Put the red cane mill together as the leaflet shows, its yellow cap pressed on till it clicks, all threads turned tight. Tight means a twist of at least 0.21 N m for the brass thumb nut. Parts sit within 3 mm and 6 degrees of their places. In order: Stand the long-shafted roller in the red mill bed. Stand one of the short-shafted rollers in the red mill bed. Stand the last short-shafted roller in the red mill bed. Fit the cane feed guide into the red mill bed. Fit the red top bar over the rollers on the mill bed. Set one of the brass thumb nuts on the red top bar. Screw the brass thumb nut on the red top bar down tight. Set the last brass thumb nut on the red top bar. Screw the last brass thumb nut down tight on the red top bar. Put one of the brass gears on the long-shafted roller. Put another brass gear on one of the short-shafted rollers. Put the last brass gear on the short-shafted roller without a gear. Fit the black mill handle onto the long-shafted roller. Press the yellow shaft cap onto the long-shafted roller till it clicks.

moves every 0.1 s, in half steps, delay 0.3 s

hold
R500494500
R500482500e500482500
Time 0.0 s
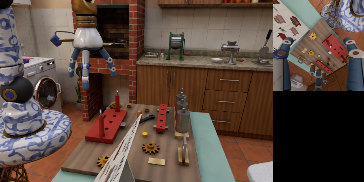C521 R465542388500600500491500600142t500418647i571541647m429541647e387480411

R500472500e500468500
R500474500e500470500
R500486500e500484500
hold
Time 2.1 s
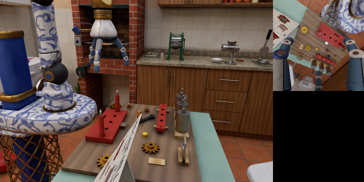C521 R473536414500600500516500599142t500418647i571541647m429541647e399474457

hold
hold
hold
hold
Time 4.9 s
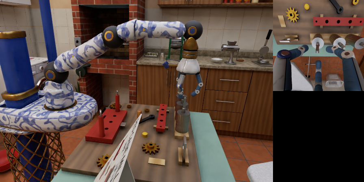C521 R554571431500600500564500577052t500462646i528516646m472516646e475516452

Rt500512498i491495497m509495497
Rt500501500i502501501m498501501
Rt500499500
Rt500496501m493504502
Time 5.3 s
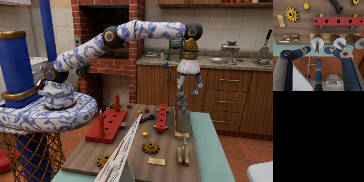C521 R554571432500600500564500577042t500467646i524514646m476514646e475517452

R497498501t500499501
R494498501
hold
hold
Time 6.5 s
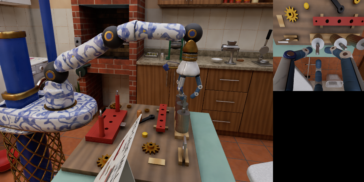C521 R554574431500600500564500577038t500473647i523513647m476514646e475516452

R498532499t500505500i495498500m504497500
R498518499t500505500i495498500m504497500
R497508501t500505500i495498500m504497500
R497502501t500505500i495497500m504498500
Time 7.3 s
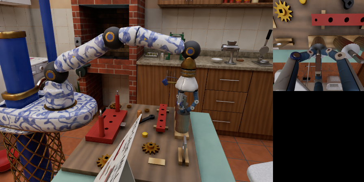C521 R554588431500600500564500577016t500485647i513508647m485508647e476517453

Rt500512495i486493492m511494493
Rt500521489i475486484m520488485
Rt500521489m520488485
Rt500522488i474485482m522487484
Rt500524486i472483479m525485481
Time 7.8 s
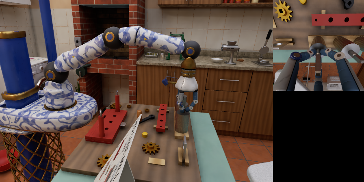C521 R554588431500600500564500577011t500486647i512507646m489506646e476517453

R498486499t500526484i470481476m527483478
R498468499
R489454502e489482509
R469454506
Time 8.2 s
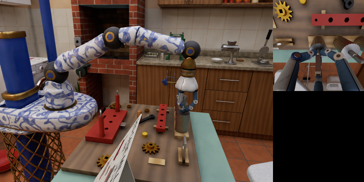C521 R554588431499600500564500577009t500487646i511507646m490506646e476517453

R443458509
R413464513
R392472516
R387478517
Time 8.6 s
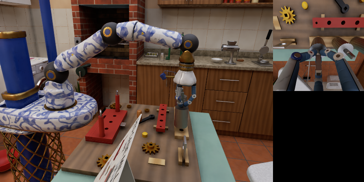C521 R550581431500600500564500577009t500487646i510507646m489506646e473512454

R387482517
R387484517
R387486517
R387488517
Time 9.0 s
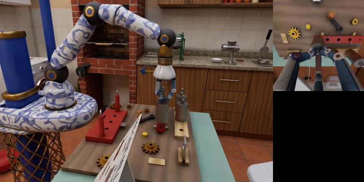C521 R527577434501600500564500577009t500487646i510507647m489506646e455492459

R388490518
R387492519
R388496518i471480475
R388498518501498503500
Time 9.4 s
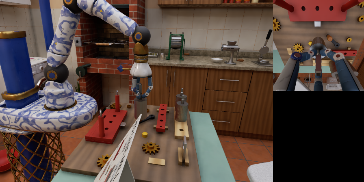C521 R503576438501600500564500577009t500487646i510507647m489506646e434480461

R401502517
R423504513
R454506507
R482508502
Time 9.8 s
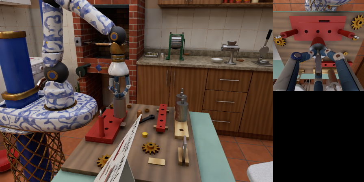C521 R479577442500600500564500577009t500487646i510506646m489506646e412475460

R496508499
hold
R497496501
hold
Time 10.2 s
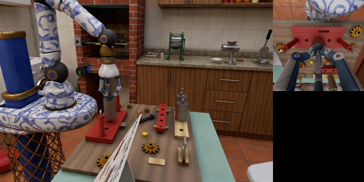C521 R471580443500600500564500577009t500487646i510506646m489506646e403474460

Ri472479475
hold
hold
hold
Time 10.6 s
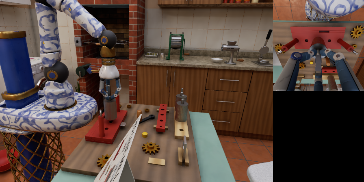C521 R471580443499600500564501577009t500487646i510506646m489506646e404474460

R498498499
R499502497501498503500
R501504496502496504500
R499502497502496504500
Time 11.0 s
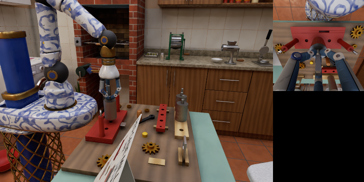C521 R471580443499600500564501577009t500487646i511506646m489506646e404474460

R498498499
R497500501
R497504501
R497504501
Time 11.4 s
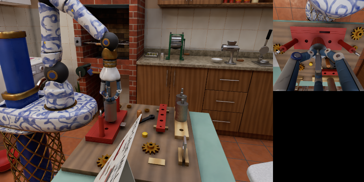C521 R471582442496600501562501579009t500487646i511506646m489506646e407474460

R498504499
R498506499
R497506501
R497504501
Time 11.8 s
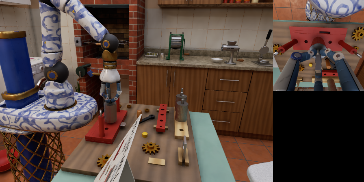C521 R471584442497600501562501579009t500487646i511506646m489506646e409474460

R497504501
R497502501
R500494500
hold
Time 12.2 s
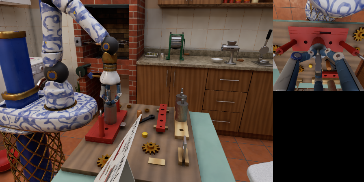C521 R471586442497600501562501579009t500487646i511506646m489506646e410474460

hold
hold
hold
hold
